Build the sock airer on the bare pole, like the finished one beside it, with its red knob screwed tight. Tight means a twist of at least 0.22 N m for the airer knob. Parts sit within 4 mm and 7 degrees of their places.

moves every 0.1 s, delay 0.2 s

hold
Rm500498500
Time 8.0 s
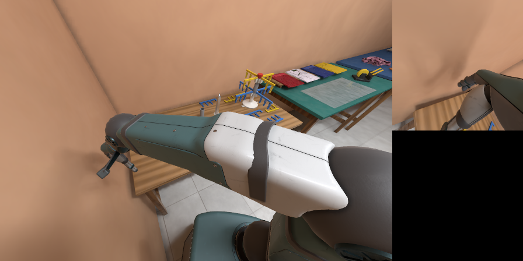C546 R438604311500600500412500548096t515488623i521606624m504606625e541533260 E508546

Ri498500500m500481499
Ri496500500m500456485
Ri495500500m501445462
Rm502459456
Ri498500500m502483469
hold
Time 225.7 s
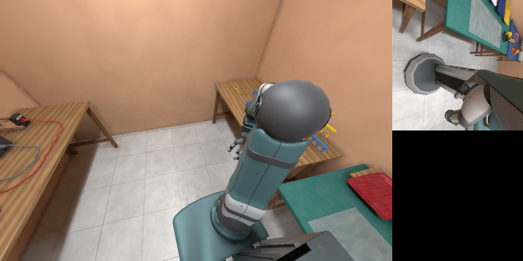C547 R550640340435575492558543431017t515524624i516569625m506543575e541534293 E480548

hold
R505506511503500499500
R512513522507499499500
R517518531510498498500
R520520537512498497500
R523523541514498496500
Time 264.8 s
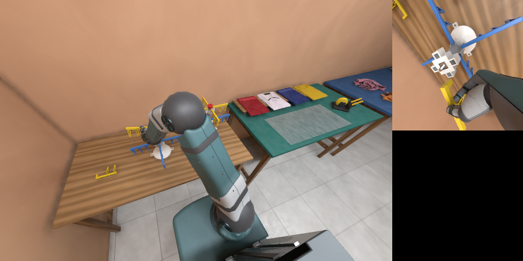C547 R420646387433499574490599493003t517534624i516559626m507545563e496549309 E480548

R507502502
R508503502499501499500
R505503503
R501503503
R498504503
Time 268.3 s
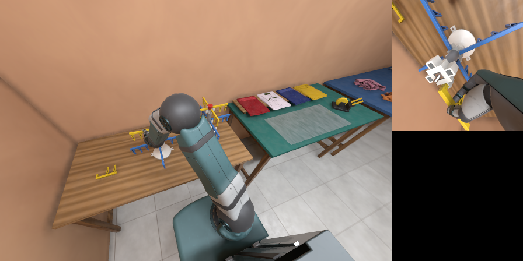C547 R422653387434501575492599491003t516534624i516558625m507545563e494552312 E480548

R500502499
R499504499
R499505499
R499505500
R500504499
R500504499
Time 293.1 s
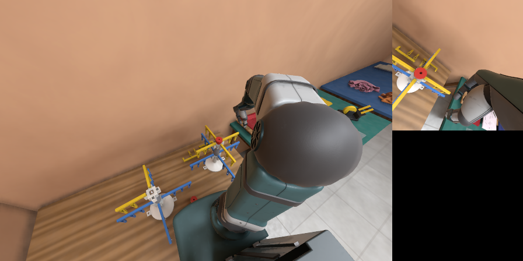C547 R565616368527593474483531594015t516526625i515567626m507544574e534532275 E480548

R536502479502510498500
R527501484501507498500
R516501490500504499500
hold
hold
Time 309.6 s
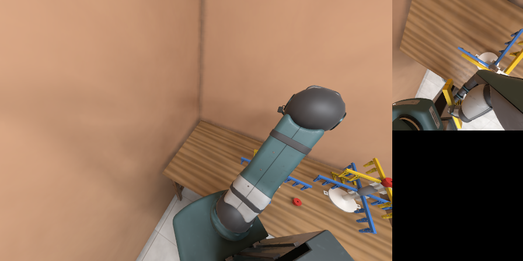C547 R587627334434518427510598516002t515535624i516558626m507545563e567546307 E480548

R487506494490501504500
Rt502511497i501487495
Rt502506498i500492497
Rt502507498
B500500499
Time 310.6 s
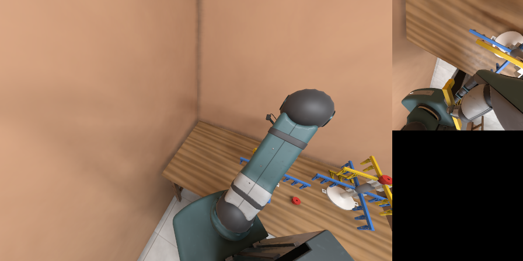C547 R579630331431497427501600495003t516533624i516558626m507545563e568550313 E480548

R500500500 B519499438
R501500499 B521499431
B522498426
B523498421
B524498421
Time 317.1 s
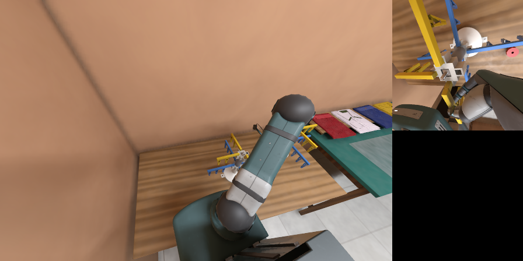C547 R574653335435498424505600493003t513533624i517556625m507545563e572561326 E480548

R501507505
R501507505t512521493i502489496
R501507505
hold
Rt505520493i502486494
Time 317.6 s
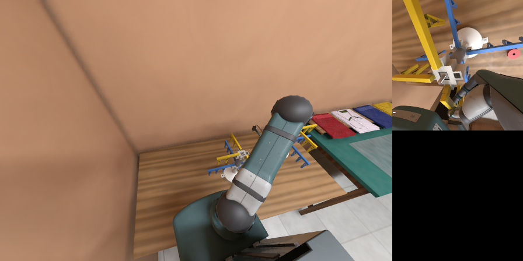C547 R574655336435498424504600493004t511531625i516554625m507545563e573562327 E480548

hold
hold
R501499505
R501496505t509520494i502488495
R501495505
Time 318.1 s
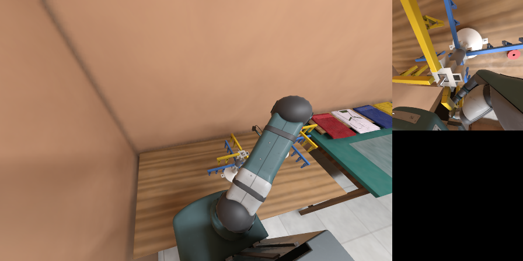C547 R574656336435498424504600493003t508531624i517553624m507545563e573563327 E480548

R500495505500499500500
R499498504
R499502503
R500504501i503485493
R501504500
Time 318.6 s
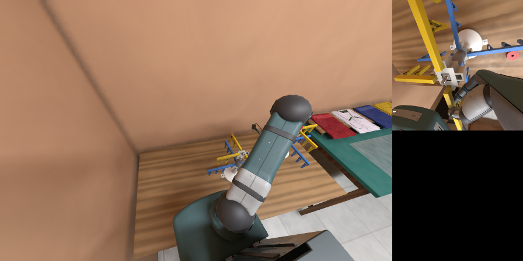C547 R574654337436498423505600493003t512532624i516555625m507545563e572562327 E480548

R502504501500501500500
R503504501
R503504503
R502505504
R500505503
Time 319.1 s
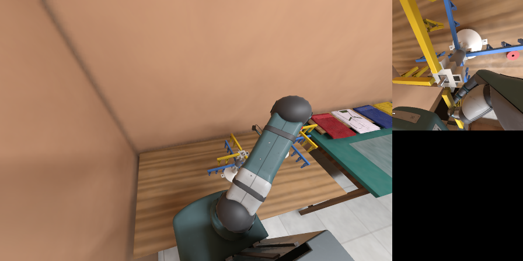C547 R575656337435498424505600493003t512532624i517555625m507545563e573563327 E480548

R499504502
R500503502
hold
hold
hold
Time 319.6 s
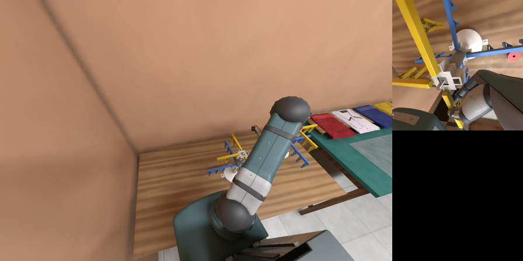C547 R574657337436498423505600493004t512531625i517554624m507545563e574564328 E480548

Rt502510498i501493498
Rt500501500i500500501
Rt500498500i500502500
Rt501497499i500504499
R500500501500500500500t502494499i499510499m500500502
R501500501t503495499i498510500m500498506
R505500506t503498500i499508501m500499505
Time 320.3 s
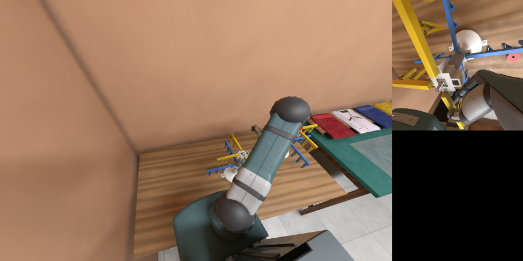C547 R575658337436498423505600493008t511528625i517556624m507545563e574564328 E480548

R511500513t502502500i499504501m499499507
R516501520501500500500m499501504
R521503525503499499500m500501503
R526506532509497498500m500500502
R530508539515494497500m500500502
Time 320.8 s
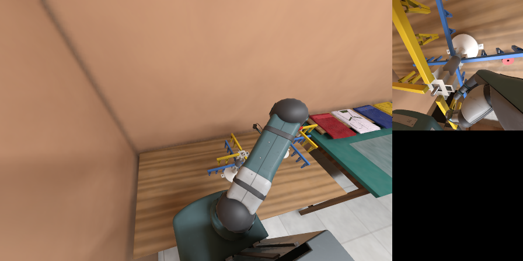C547 R579658343436498423505600494015t515525624i515567625m506544571e575568330 E480548

R533508545519491496500
R534507548521490494500m500500502
R532505544520490494500
R527502538518491494500
R521501530514493495500
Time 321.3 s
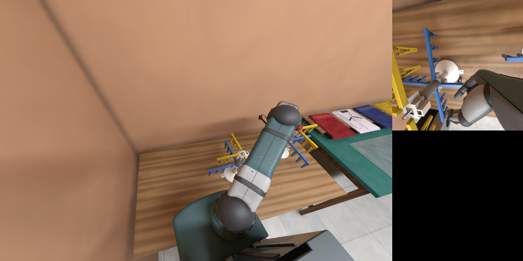C547 R596662364446524420510597522015t515526624i515567625m506544573e579577335 E480548

R515500523510494496500
R508500512
R503499504502499499500
hold
hold
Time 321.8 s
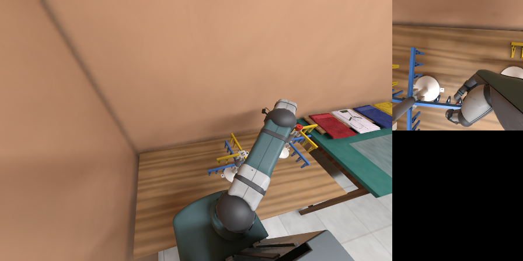C547 R606664378458545421513589544015t515526624i515567625m506544574e579583338 E480548

R505509508508495497500t501498500i500502500
R511518516516489493500
R515521523522486490500
R517520526524484487500t500499500
R519516528525482485500
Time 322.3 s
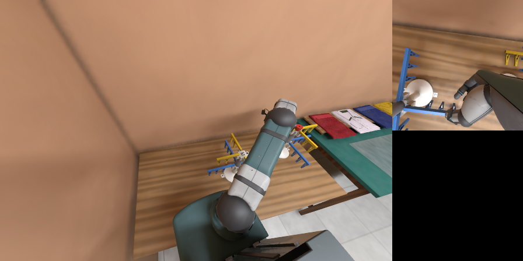C547 R609668382466556424513582555017t515525624i515569625m506544574e579581337 E480548

R520512530524481484500
R521508531523482482500
R521506532522482481500
R521509533521482479500
R521515535521483478500
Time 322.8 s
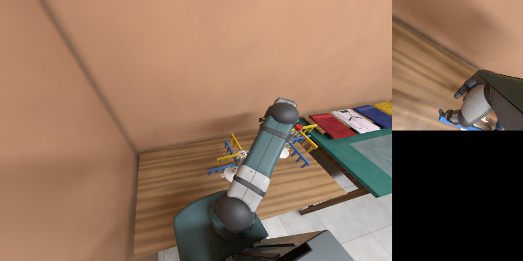C547 R621677399506587451507548587018t515524624i515569625m506544574e575574335 E480548

R522526537519485478500
R521536537517486478500
R518543532515488480500
R513545525513491482500
R509541518511492484500
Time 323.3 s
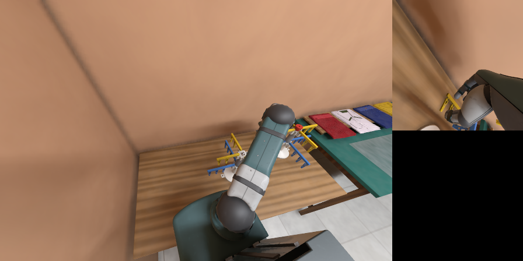C547 R634688419549586491491516598018t515524624i515569625m506544574e576581339 E480548

R506536514509494486500
R503528509507495489500
R501520505505496491500
R500510503503498495500
R500504501
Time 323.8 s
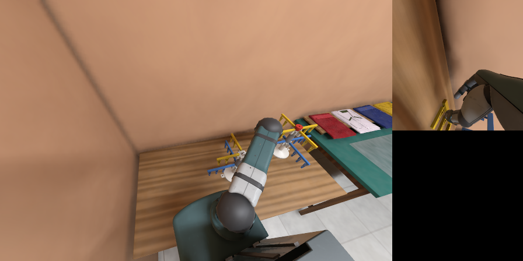C547 R640707429570570513480502598018t515524624i515569625m506544574e579601345 E480548

hold
hold
R509503505500501500500
R518506511
R525509515500502500500
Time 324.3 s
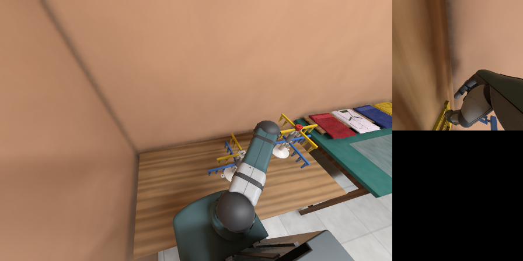C547 R640710430573566516479500598018t515524624i515569625m506544574e579605345 E480548

R528509517500502500500
R526507516500502500500
R522505514
R515505509501501500500
R508507505
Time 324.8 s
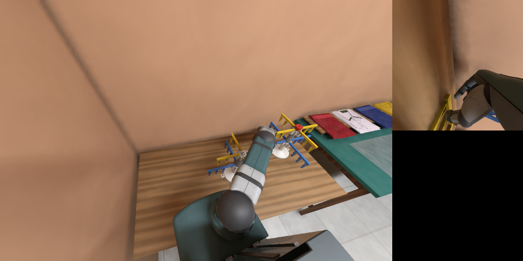C547 R653714437573567513482501598018t515524624i515569625m506544574e582622345 E480548

R503507502
R501506501
R500504500
hold
hold
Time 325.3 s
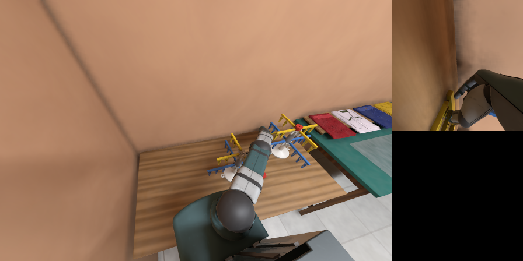C547 R657717440574567512483500599018t515524624i515569625m506544574e582636342 E480548

hold
Rt500504500i500496500
R500500500500500500500
Rt500504500i500496500
Rt500504500i500495500
hold
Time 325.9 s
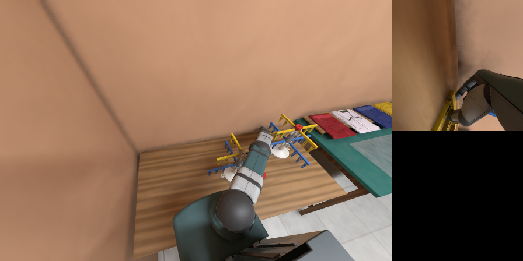C547 R657717440574566513483500599013t515527624i515566625m506544574e582636342 E480548

Rt500504500i500495500
Ri500495500
Rt500503500i500495500
Rt500504500i501494500
Rt500499500i500498499
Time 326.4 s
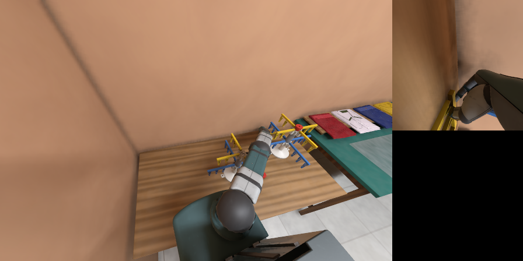C547 R657717440574566513483500599005t515532624i515560626m506544574e582636342 E480548

Rt501505499i501493498m500499499
Rt501511497i502489496m500500497
Rt501510497i501491497
Rt501507498i501493498m500500497
Rm500500497
Rm500500497
Rm500500497
hold
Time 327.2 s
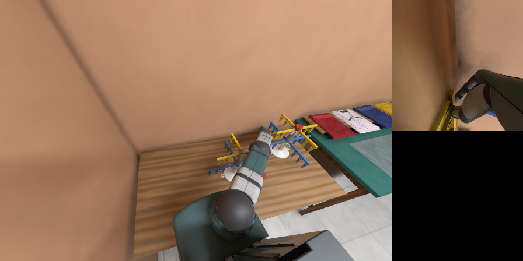C547 R657717440574566513483500599003t515533624i516557626m506544570e582636342 E480548

Rm500500497
R498497499
R496491498
R489487494500499500500m500500497
R478490487500498500500t500508498i501492497
R468490481499498501500t500507498i501493498m500501498
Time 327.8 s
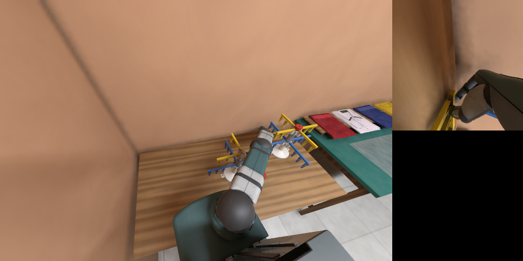C547 R656715439574566513483500599003t515533624i516557626m507544566e582632343 E480548

R460487478498498503500t500509497i501492497
R455479481494499509500t501511496i502490496
R452472487486502519500t501512496i502488495
R451465490481504524500t501513496i502487495
R451462486479506523500t501515495i502485494
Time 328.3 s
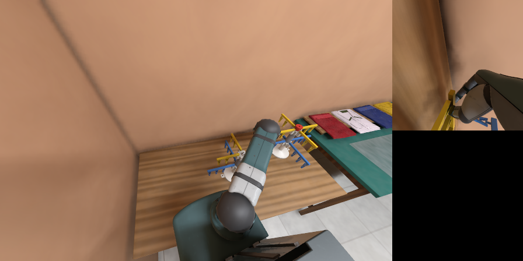C547 R636707430567574511480504598003t515533624i516557625m507545563e579603346 E480548

R452460482480507521500t502516495i503485494
R455458478480507518500
R457457476481507516500
R459457473481507514500
R461457472481507512500
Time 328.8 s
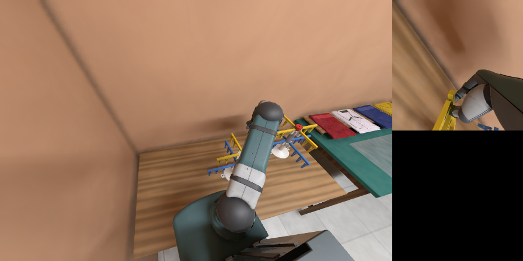C547 R610687419535590476484531594003t515534624i517557625m507545563e569579342 E480548

R463456471482507511500
R465455470482507509500
R467455469482507508500
R468454468483507507500
R468453468483507506500
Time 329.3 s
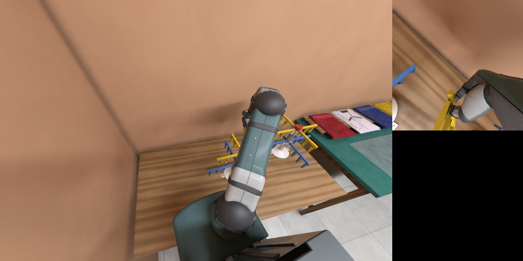C547 R589664402513583445486556582002t515534624i517557625m507545563e560564336 E480548

R467453470483511505500
R465454474484517502500
R464457479486523498500
R463463486489529494500
R466471493492533491500
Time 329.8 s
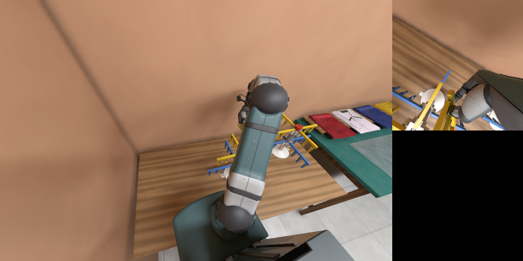C547 R570639385492565424498576565002t515534624i517557625m507545563e553553328 E480548

R470479499494534490500
R473485502496534489500t502513496i501487495m500500499
R473491503497534489500t502508498i500492498
R468500500497533488500t502507498i500493498
R462513494495532488500t502509497i501491497
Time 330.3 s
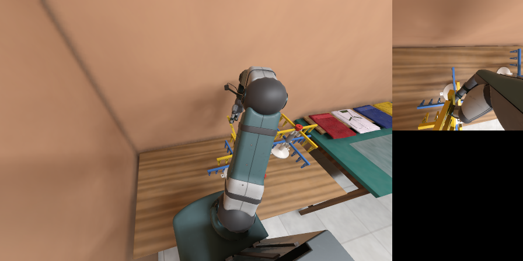C547 R551627383458561433545578543003t515534624i516557625m507545563e545547321 E480548

R459526485492526490500t502511497i502489496
R460536477491516492500t501512496i502487495
R463543472490510493500t501514496i502486495
R466546470489507493500t502516495i503485494
R468549472488507492500
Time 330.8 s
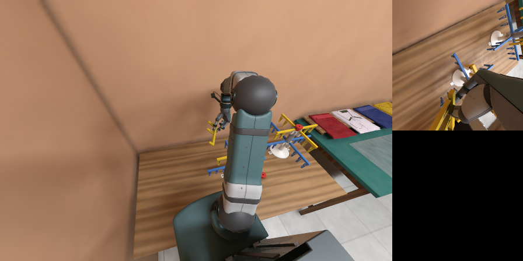C547 R530639376444564447572569507003t516533624i516557625m507545562e537544319 E480548

R470553477486508489500t501516495
R471556484485510486500
R473558491485512483500
R476560493485513480500
R479561491486512478500
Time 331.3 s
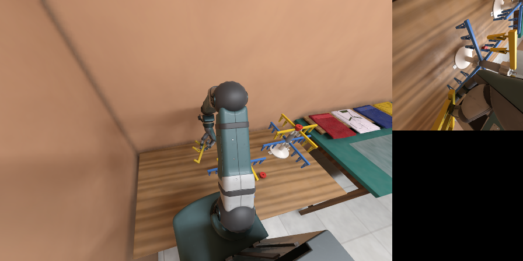C547 R513667364448561441583551479002t516534624i517557625m507545562e527555332 E480548

R482558488488510478500
R486553486490508479500
R490546487493506483500
R495539490496504488500
R498530494498502494500
